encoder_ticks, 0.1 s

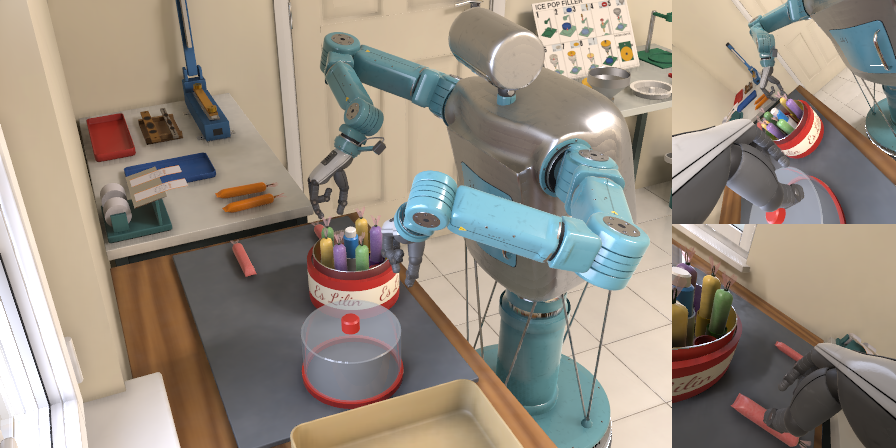R joints 130 52 -112 139 59 -70 102, 477 -154 110, 2 18 -98, 100 -8 0, 17, tips 15 24 124, 15 69 126, 6 43 74. L joints 116 60 -80 92 125 -85 -51, 513 265 210, 0 0 -100, -5 100 0, 16, tips 15 -25 125, 15 -69 125, 7 -43 74. Torso joints 164. Base. Camera 1002 1188 928, -32 -80 -51, -92 40 -4
3529,2644,770,3631,2715,1249,3213,17,15,24,124,15,69,126,6,43,74,3364,2735,1133,3092,3475,1080,1469,16,15,-25,125,15,-69,125,7,-43,74,164,0,0,2048

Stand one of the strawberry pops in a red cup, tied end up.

3493,2754,728,3634,2653,1301,3121,17,15,25,124,15,69,125,6,44,74,3365,2735,1133,3092,3474,1080,1469,16,15,-25,125,15,-68,125,6,-43,75,164,0,0,2048
